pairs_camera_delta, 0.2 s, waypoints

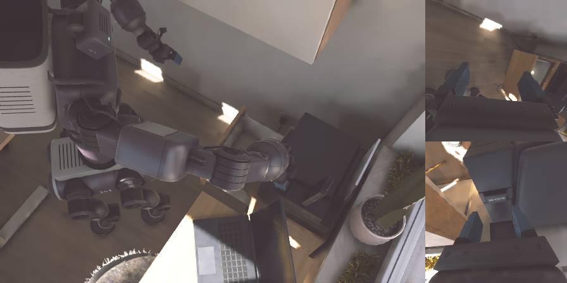R 266 137 1462, 25 56 79, 54 -76 37, 59. L -194 -379 1841, 51 34 79, 79 18 -59, 94. Camera 1825, -1 -43 -90

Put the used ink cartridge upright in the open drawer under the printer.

R: position x=+6 y=+6 z=+5 | L: position x=+0 y=+0 z=+0
